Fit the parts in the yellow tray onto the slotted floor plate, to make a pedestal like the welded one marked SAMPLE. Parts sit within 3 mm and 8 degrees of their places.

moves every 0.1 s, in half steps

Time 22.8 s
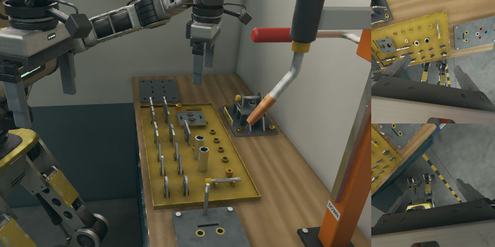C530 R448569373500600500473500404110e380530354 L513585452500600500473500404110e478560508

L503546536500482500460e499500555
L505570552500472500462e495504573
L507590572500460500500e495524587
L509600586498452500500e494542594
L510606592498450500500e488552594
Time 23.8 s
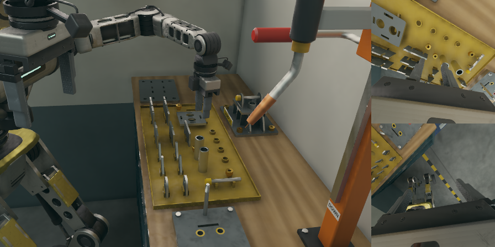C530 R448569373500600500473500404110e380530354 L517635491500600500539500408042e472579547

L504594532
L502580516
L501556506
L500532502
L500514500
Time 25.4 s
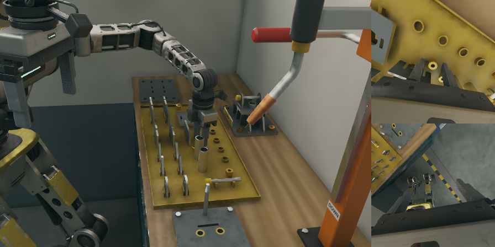C530 R448569373500600500473500404110e380530354 L518661496500600501542501409042e471590549

L500498500500500500460
L500498500500500500460
L500500500500500500472
hold
L500490500
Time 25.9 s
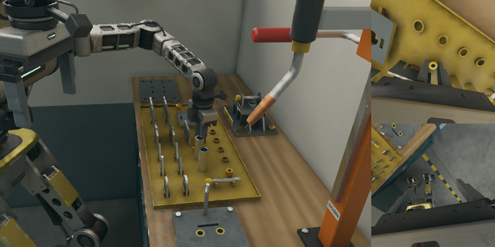C530 R448569373500600500473500404110e380530354 L518661496500600501542501409020e471590549

L500470500
L499454506
L496448517498500502500
L489458538
L481478569497500506500e462488547
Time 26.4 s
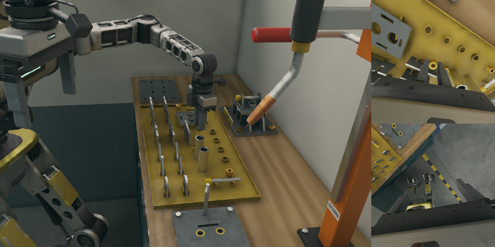C530 R448569373500600500473500404110e380530354 L516651500499600500542500409020e468586553

L472494598497502508500e449496561
L467500617495502511500e434502567
L464502628495502511500e427502564
L462500630497502510500
L462500630497502508500
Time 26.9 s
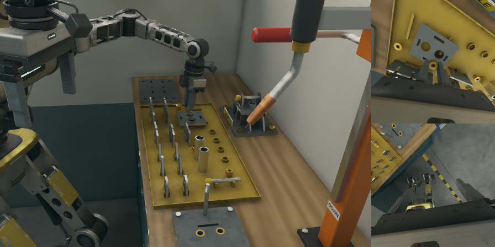C530 R448569373500600500473500404110e380529354 L506650535490599496540500408020e451586570

L462500630497500508500
L464500630497500508500
L464500630497502508500
L467500619497502508500
L473500602
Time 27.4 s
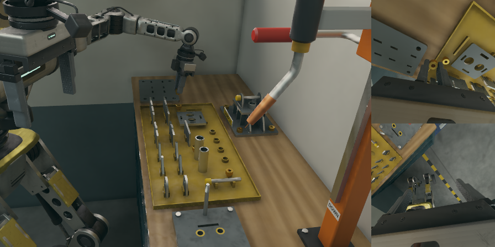C530 R448569373500600500473500404110e380529354 L497650569482598492539499408020e436587578

L479512575
L487528544
L496536519
L499534506
L500522500
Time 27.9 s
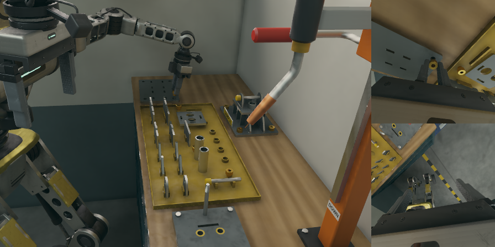C530 R448569373500600500473500404110e380529354 L494657578482598492539500408020e434587579

hold
hold
hold
L500502500
L498506500
L498508500
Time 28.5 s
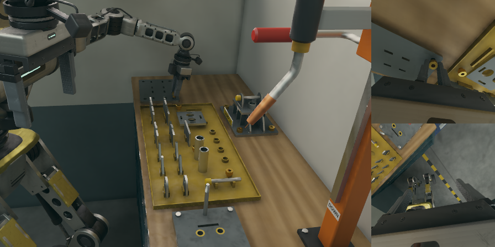C530 R448569373500600500473500404110e380529354 L494659578482598492539500408020e434588579

L498508500
L500508500
L504506501
L504502501501500496500
L500504502506500487500
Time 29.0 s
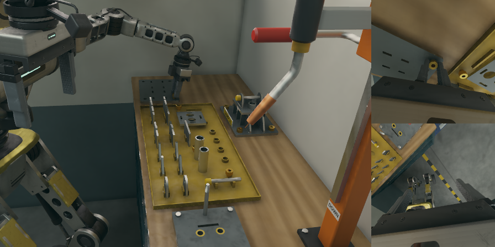C530 R448569373500600500473500404110e380529354 L494660578484599493539500408020e434588579

L500504500509500479500
L500506500509500477500
L500506500507500479500
L500506500504500487500
L500506500
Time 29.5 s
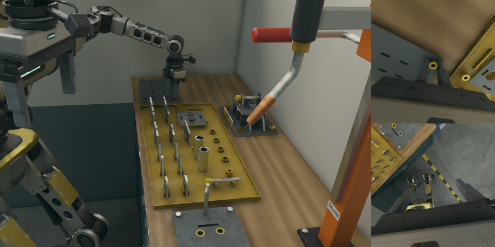C530 R448569373500600500473500404110e380529354 L494662578500600500539500408020e424587582

hold
hold
L500502500500500500521
hold
L500500500
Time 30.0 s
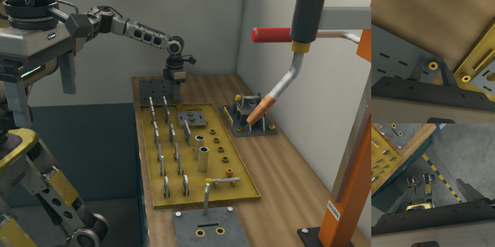C530 R448569373500600500473500404110e380529354 L494662578500600500539500408041e424587582

L500486500
L500468500e490504499
L501444492500498500500e488504500
L504422483500494500500e492502499
L509430459500486500500e504498498
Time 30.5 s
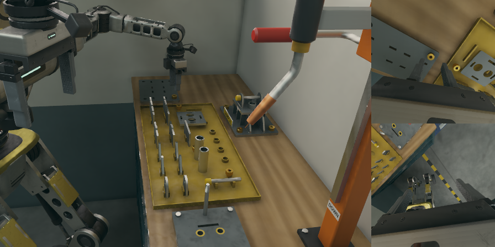C530 R448569373500600500473500404110e380530354 L495648575501600500542500409041e422587582

L513460430500476500500e522500495
L522482402500466502500
L525494382500456502500
L526500372500448500500
L528502369498442500500
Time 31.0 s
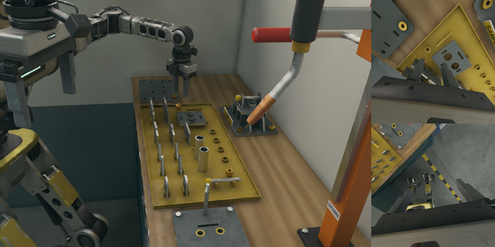C530 R448569373500600500473500404110e380530354 L501645545500600501573500432041e434587579

L528500371498440500500
Re500500498 L528500371500440500500e585490455
L528500369500444500500
L528500369498448500500
L526502372498456500500
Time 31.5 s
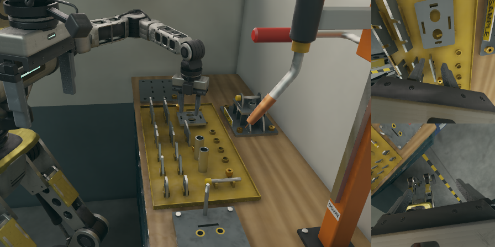C530 R448569373500600500473500404110e380530354 L508645510500600500597501478041e458585565

L526500374498468498500
L522500388500480498500e563496423
L519500409500490500500e549494429
L514502438498496500500e532496450
L508508467
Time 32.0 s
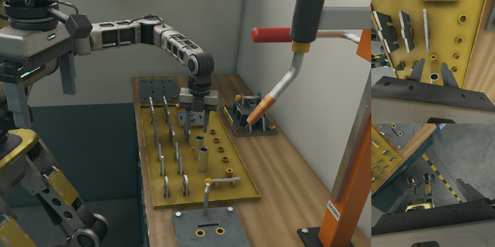C530 R448569373500600500473500404110e380530354 L513645485499600500600501491041e473585546

L502522488
L500542498
L500544502
L500534502
L500518500
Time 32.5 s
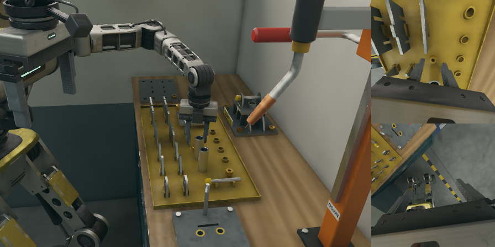C530 R448569373500600500473500404110e380530354 L514654484500600500600500491041e474588544

L500508500
hold
hold
L500510500
L500520500502500500500
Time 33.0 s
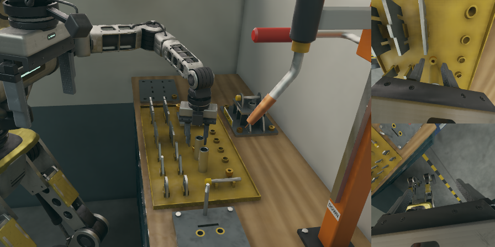C530 R448569373500600500473500404110e380530354 L514656484500600500600500491041e474589544

L500528500
L500530500
L500520500
L500506500
L500500500
hold
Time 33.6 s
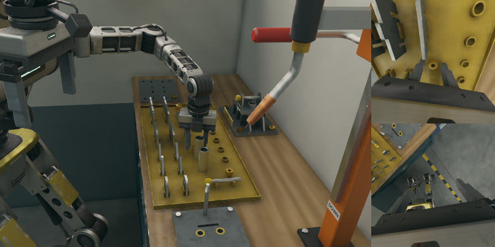C530 R448569373500600500473500404110e380530354 L514661484500600501600500491041e475591543

L500500500500500500460
L500500500500500500460
L500500500500500500476
hold
L500496500
L500480500
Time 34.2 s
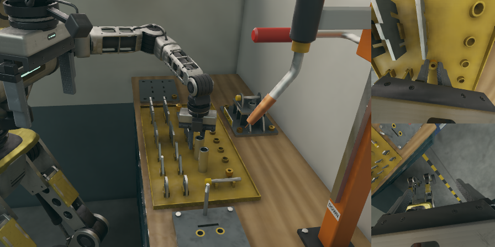C530 R448569373500600500473500404110e380530354 L514660485500600501600500491020e475591543

L500458500
L500428500e499468506
L501408504e495456509
L497422521
L491450543502500500500
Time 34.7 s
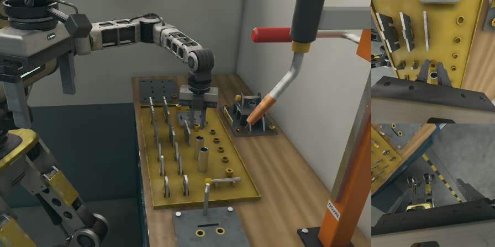C530 R448569373500600500473500404110e380530354 L513642488500600501600500491020e473584546

L486476576504500499500
L479492605506500499500
L476500624506500501500
L475500634506502501500
L475500636508502499500
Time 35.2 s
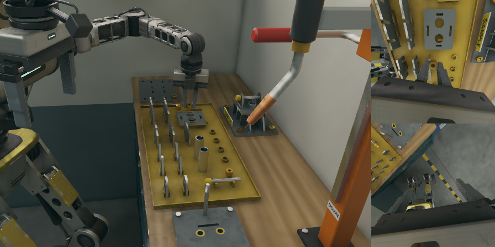C530 R448569373500600500473500404110e380530354 L508640515501600505600500490020e458584565

L473500637508502499500
L473500637506500501500
L475500638506500501500
L475500638508500499500
L475500636508502499500
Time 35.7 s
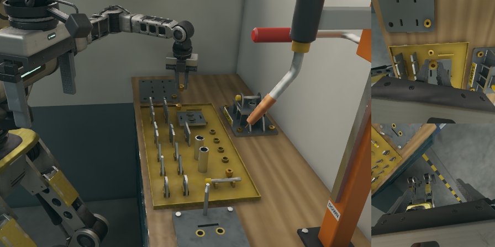C530 R448569373500600500473500404110e380530354 L500640557502599512599500489020e435586578

L475500634508502499500
L475500636508500499500e443508513
Re500502502 L473500638506500499500e451512510
L473500637506502499500
L475502636508502499500
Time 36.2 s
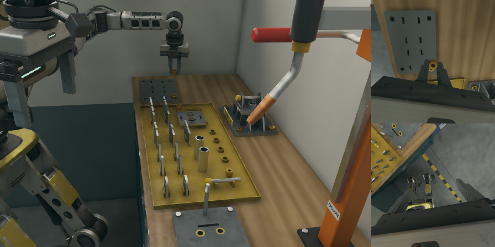C530 R448569373500600500473500404110e380530354 L494640591502599516599500488020e420588582

L475506632508500499500
L479524618
L482544597
L490562564
L496570533
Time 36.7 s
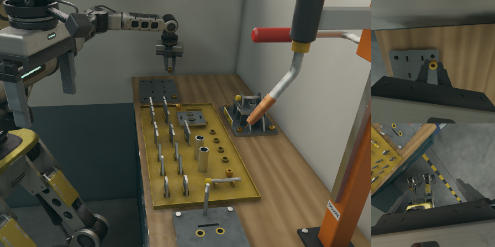C530 R448569373500600500473500404110e380530354 L488651620502598519599500488020e420588582

L501556510
L502536502
L502516498
L500504498
hold
L500500500
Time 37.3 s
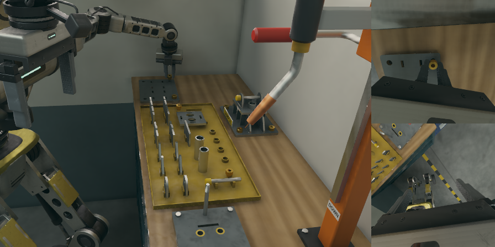C530 R448569373500600500473500404110e380530354 L488658621503598520599500488020e422588582

hold
L500504502502502500500
L501506504
L500508502
L500508500
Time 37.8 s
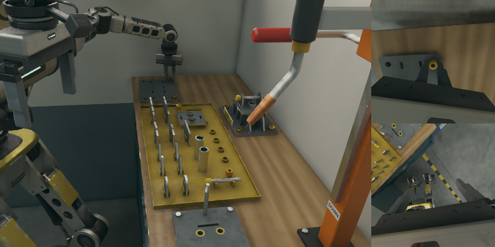C530 R448569373500600500473500404110e380530354 L488659621503598521599500487020e422588582

L499506496
L499504494498500500500
L500504498490500501500
L500504502480500503500
L500506502476500503500
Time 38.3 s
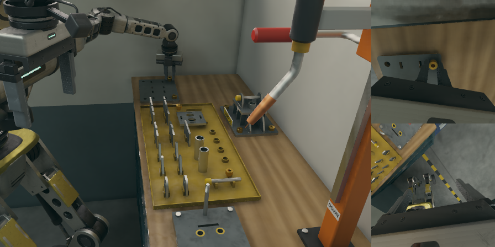C530 R448569373500600500473500404110e380530354 L488660621502599511599500487020e425588582

L500506502476500503500
L500506502482500502500
L502506502
hold
L500502500
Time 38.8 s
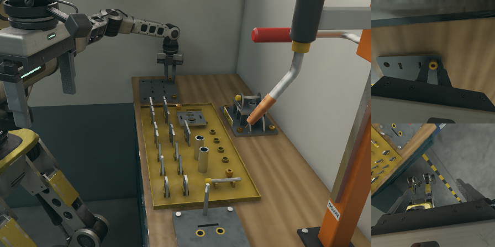C530 R448569373500600500473500404110e380530354 L488662621500600500599500487020e432589580

hold
hold
L500500500500500500522
hold
hold
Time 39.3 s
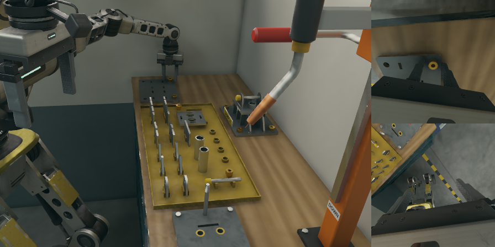C530 R448569373500600500473500404110e380530354 L488662621500600500599500487042e431589580

hold
hold
L500488500
L500470500
L503444490
L509418473
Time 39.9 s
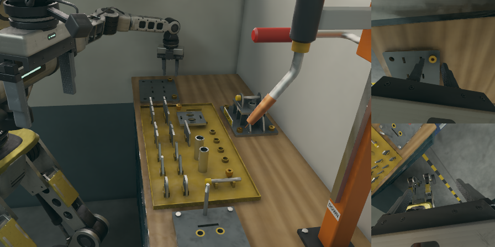C530 R448569373500600500473500404110e380530354 L488653620501600500599500487042e429588580

L515416446
L524436418
L533462395
L537486378
L538498372
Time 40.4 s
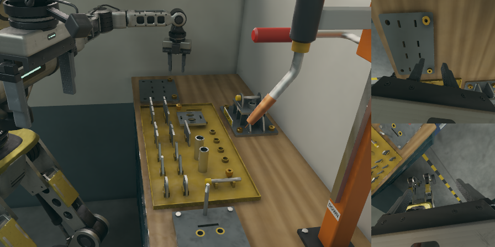C530 R448569373500600500473500404110e380530354 L496641594501600501599499488042e424587582

L538502370498498502500
L538502368
L538500370
L538500372e554492481
Re500496498 L538502372e561486476
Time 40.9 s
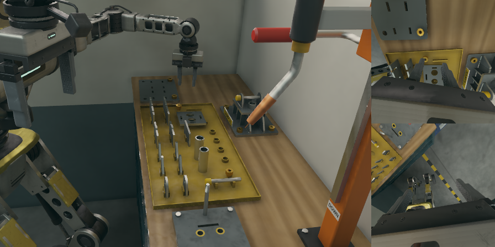C530 R448569373500600500473500404110e380529354 L506640562500600501599500488042e436586578

L538502372498498500500e566484467
L540498372e572484461
L536500372
L538500372
L538500372
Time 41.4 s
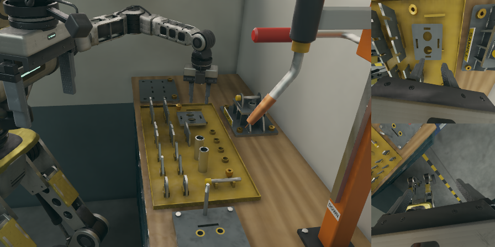C530 R448569373500600500473500404110e380529354 L517641523500600501599500489042e456582566

L538500372500498498500
L536500372e568490419
L538500374e567492407
L538498374498500500500e560494400
L538500372e553498390
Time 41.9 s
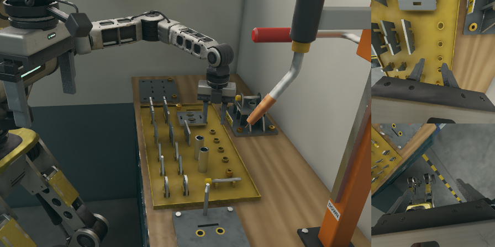C530 R448569373500600500473500404110e380529354 L528641488500600500600500491042e475580542

L538502372e543502382
L538500374500498498500
L534508387
L528522406
L520540435
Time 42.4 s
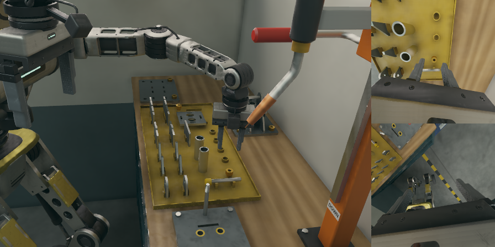C530 R448569373500600500473500404110e380530354 L536644458500600500600500492042e483583508

L512558464
L508556487
L504540498
L502522502
hold
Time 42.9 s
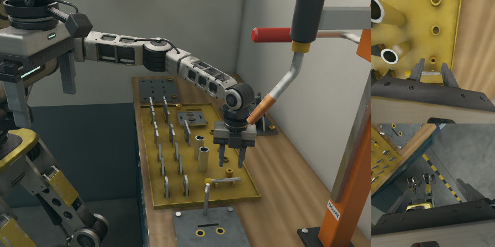C530 R448569373500600500473500404110e380530354 L537655455500600500600500492042e483590501

hold
hold
hold
L500510500
L500522500
L500530500
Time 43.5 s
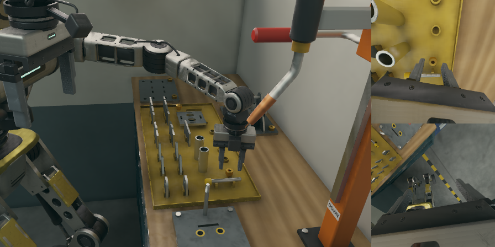C530 R448569373500600500473500404110e380530354 L537657455500600500600500491042e482592500

L500530500
L500520500
hold
hold
hold
L500500500500500500460
